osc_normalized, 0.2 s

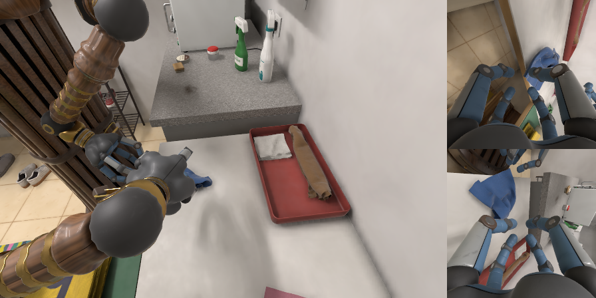R 584 -191 997, -33 69 -64, 45 71 54, 34, tips 0 -27 179, 27 0 179, 0 27 179, -27 0 179. L 373 -137 844, 76 6 -64, 40 74 54, 49, tips 0 34 179, 34 0 179, 0 -35 179, -35 0 179. Base. Camera 834 -444 1419, -26 62 -74, 94 33 -5

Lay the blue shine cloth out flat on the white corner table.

[0.000, 0.000, 0.000, 0.000, 0.000, 0.000, 0.65, 0.000, 0.000, 0.000, 0.000, 0.000, 0.000, 0.000, 0.000, 0.000, 0.000, 0.000, 0.000, 0.024, 0.002, -0.029, 0.000, 0.000, 0.000, 0.49, 0.000, 0.000, 0.000, 0.000, 0.000, 0.000, 0.000, 0.000, 0.000, 0.000, 0.000, 0.000, 0.000, 0.000, 0.000]
